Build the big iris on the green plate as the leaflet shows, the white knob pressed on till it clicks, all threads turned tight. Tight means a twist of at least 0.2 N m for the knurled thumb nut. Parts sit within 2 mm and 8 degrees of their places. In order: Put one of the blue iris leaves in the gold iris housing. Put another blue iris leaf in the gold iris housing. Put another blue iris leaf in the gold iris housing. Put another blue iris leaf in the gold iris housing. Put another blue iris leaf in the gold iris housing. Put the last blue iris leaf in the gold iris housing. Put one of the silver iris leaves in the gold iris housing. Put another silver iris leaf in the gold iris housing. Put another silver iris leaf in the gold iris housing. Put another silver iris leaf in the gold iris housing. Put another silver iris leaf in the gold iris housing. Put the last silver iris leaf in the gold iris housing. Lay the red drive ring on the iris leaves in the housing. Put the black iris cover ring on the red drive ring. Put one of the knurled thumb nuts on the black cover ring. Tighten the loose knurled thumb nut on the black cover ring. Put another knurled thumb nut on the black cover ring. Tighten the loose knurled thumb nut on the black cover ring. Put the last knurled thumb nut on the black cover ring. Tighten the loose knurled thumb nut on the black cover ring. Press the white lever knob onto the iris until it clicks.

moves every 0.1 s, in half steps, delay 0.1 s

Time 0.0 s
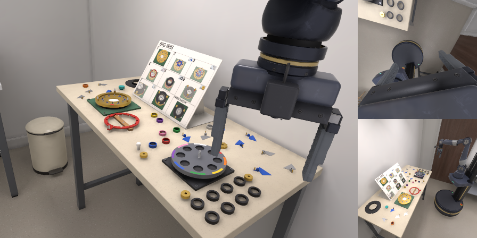C525 R527545325500600500593500464110e452469292

hold
B502501498
B507505494
B515511488
B522517481
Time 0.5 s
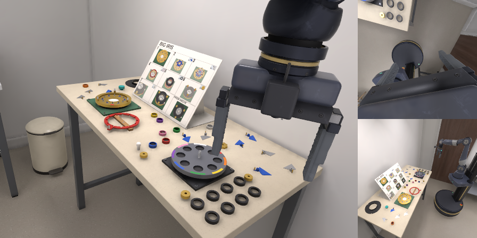C525 R527545326500600501593500463110e451469295

B529521475
B535524470
R500500502 B541528466
B546532462
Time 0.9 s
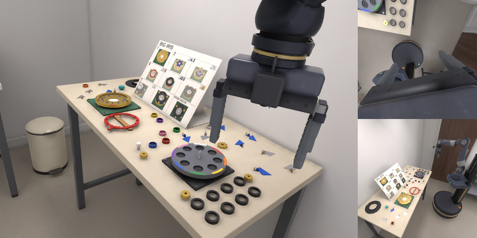C525 R528545335500600500589500455110e449469311

B550535458
B553536455
B555537454
B556538453
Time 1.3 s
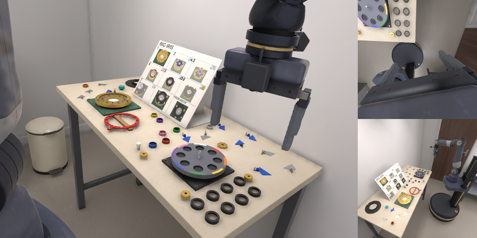C525 R530545349500600500582500443110e449469336

B556538453
B556538453
B554536455
B551535457
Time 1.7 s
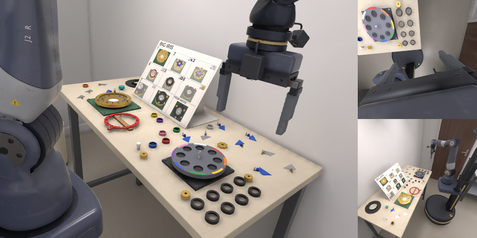C525 R535545363501600500573500432110e452469361

B547532461
B542529465
B536525469
B530522473
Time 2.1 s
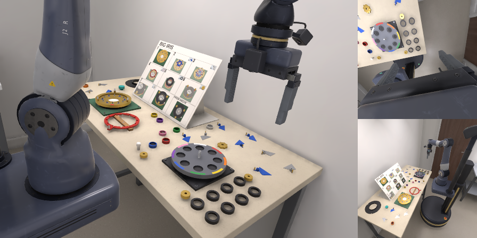C525 R540545373500600500565500424110e457469380

B524517479
B517512486
B510507492
hold
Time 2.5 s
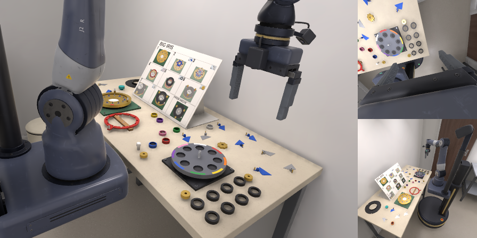C525 R542545377500600500561500421110e460469388

hold
hold
hold
hold
R506510507500504500495
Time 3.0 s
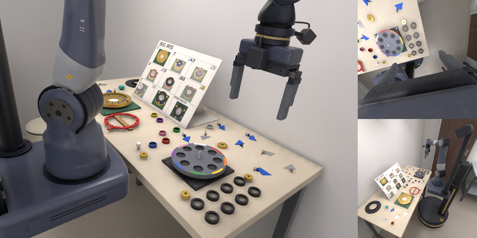C525 R542545377500600500561500421110e460469388

R514522517500510500482
R527542533500518500500
R539558547500526500477
R547574559500532500500
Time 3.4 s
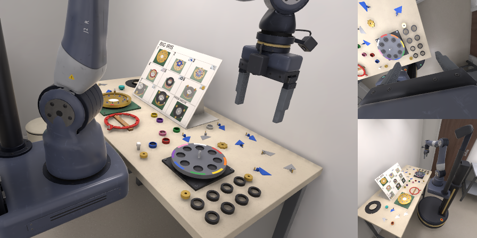C525 R546552382500600500553500415088e467470389

R553584566500536500474
R553586568500536500500
R555588568500536498474
R555586568500538498500
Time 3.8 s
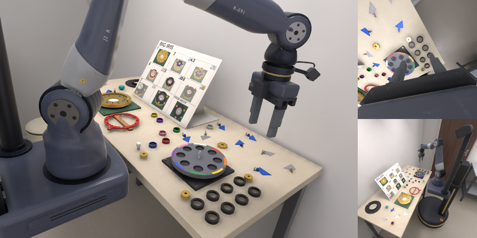C525 R558571397499600500528500404053e484477394

R555586568502538498478
R550584561502534500500
R542584552500530500491
R531574538500522498500
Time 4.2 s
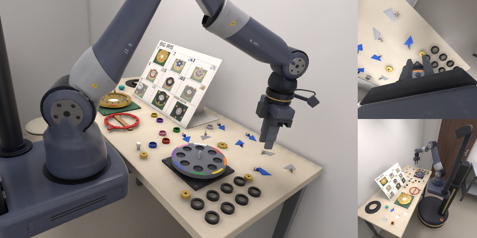C525 R569590411499600500501500400023e500489400

R520558524502512498500
R508538510
R500524502
R498510498
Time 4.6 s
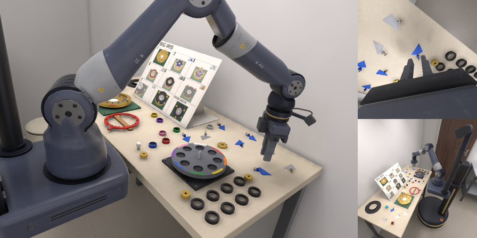C525 R573601416500600500493500400022e506494403

hold
R498498500500502500500
hold
hold
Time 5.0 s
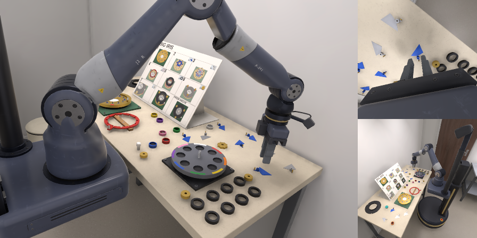C525 R573602416500600500493500400022e506494403

R500498498
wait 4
R498498498
hold
hold
hold
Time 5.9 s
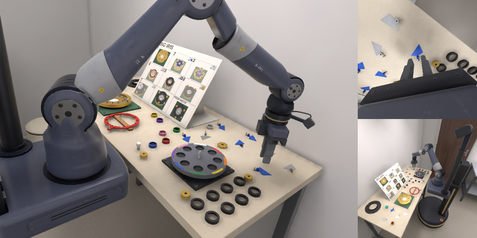C525 R573602416500600500493500400022e506494403

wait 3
R490512502500498500500
R484528503
R484536501
R490536500
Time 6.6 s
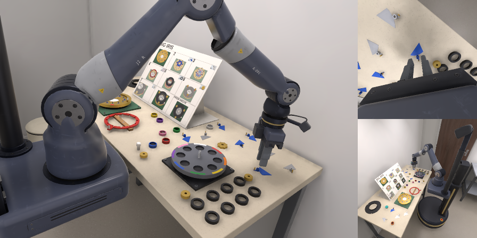C525 R571607416500600500493500400022e507495403

R494530501
R498520500
hold
hold
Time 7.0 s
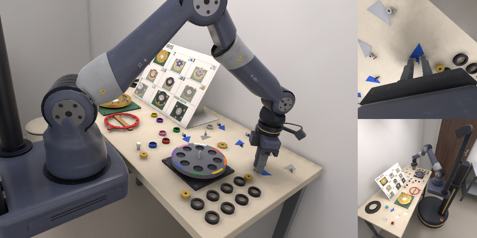C525 R570612416500600500493500400022e508498404

R498498498500500500478
hold
hold
hold
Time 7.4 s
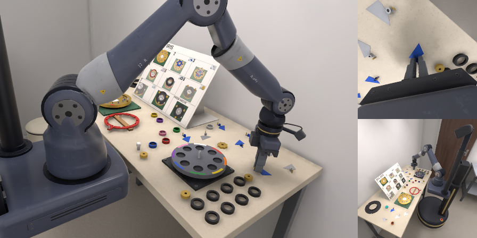C525 R570612416500600500493500400008e508498404

hold
hold
R500484500
R498468500
R493448504
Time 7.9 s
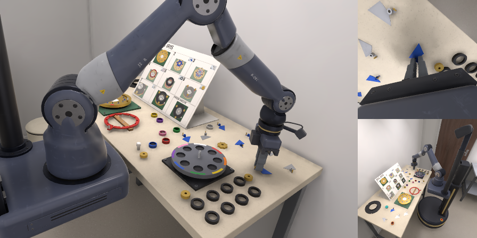C525 R570609416500600500493500400008e507496403

R484434510
R466434524500498500500
R445446538
R422468555500496500500
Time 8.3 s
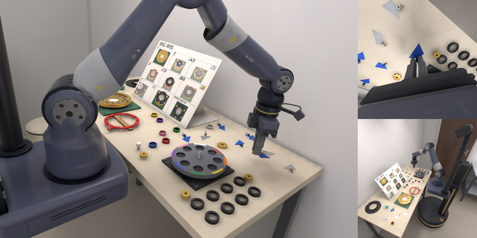C525 R563596422500600500494500400008e497487405

R405486565500496500500
R400496570500496500500
R398500571500496500500
R398500571500496502500
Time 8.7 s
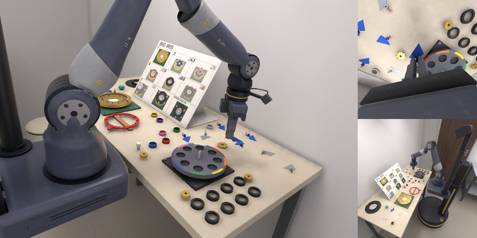C525 R541595437501600499498499400008e484480410

R398498571500496502500
R401498572502496500500
R401500572502496500500
R398500571500496502500
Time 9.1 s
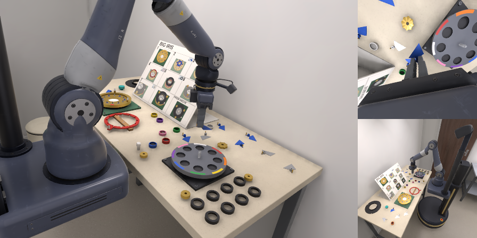C525 R519594453501600500501500400008e472476416

R398500571500496502500
R401500572500496502500
R401500572500496502500
R399498573502496502500
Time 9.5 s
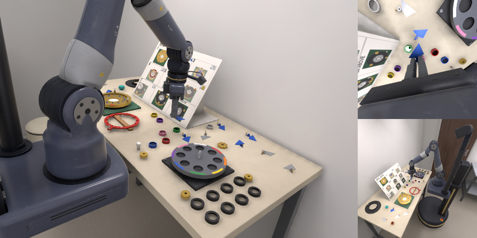C525 R497595468500600499504499400008e463475421

R399498573502496500500
R401500572500496500500
R401500574500496502500
R401500574502496502500
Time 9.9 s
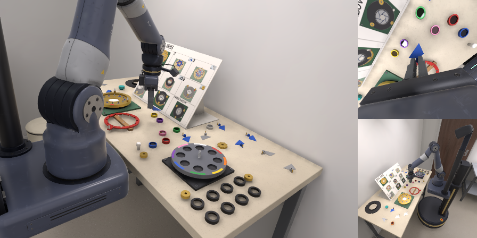C525 R474595484501600499507499400008e455476429

R399498573502494502500
R401500572
R401500572500496502500
R401500572500496502500
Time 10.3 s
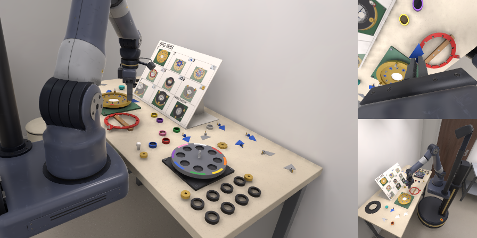C525 R452595500500600499510499401008e446480438

R401500572500496502500
R404502569500496500500
R411504564502496500500
R429510552
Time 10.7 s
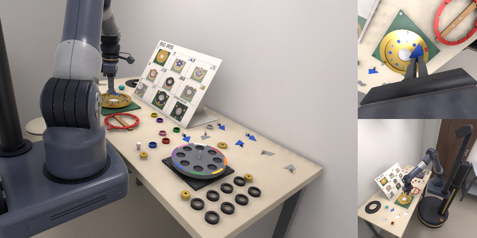C525 R430595515501600499513499401008e437486448

R452514535500498502500
R474516520
R489512506
R498506500
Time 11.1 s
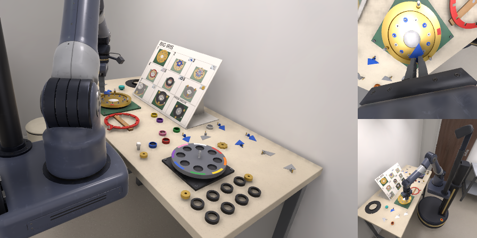C525 R423599520500600499514499401008e433491453

hold
hold
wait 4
R503498497
hold
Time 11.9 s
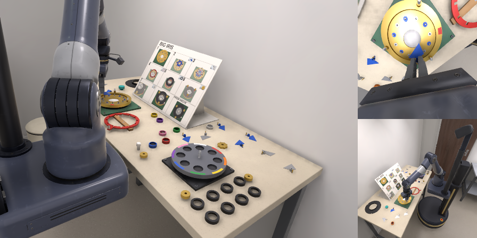C525 R423599520500600499514499401008e433491453

hold
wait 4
R500506498502500502500
R500514500
R502518498
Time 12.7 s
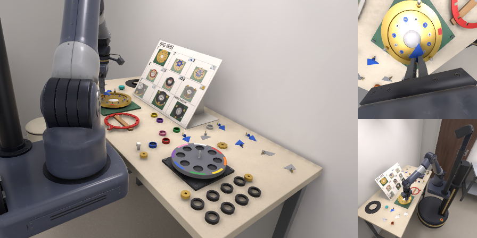C525 R423600520499600500514500401008e433491453

R502518498502500500500
R500514498
R500510498
R500510500
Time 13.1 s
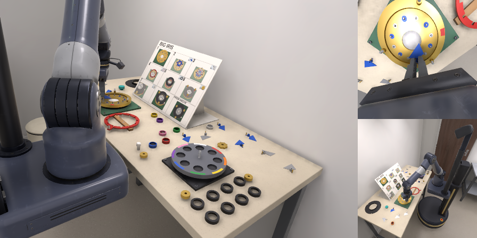C525 R423604520499600501514501401008e433493454

R502510498
R502506498
R500504498
hold
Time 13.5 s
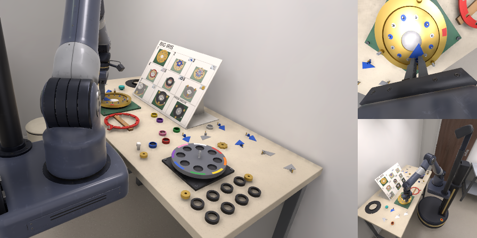C525 R423606520499600501514501401008e433493455

hold
R500502498500500500510
R502502498500500500506
hold
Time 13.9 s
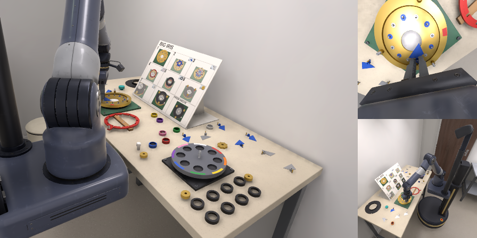C525 R423606520499600501514501401014e433494455

hold
R500496500
hold
R500498498
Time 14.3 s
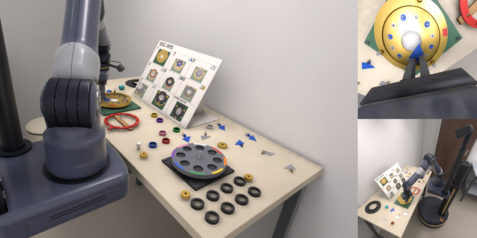C525 R423606520499600501514501401014e433494455

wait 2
R502492498
R502484500
R501470506500504502500
R500458518500512502503
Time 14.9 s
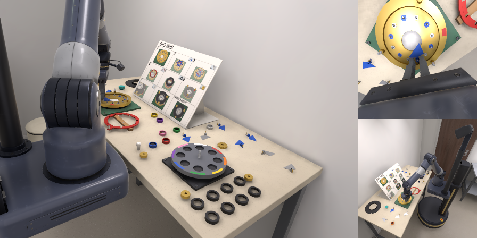C525 R423604521499600501514501401014e433492454

R499454545503528503500
R499462572503544505505
R500478596502558508500
R499494611502568510507
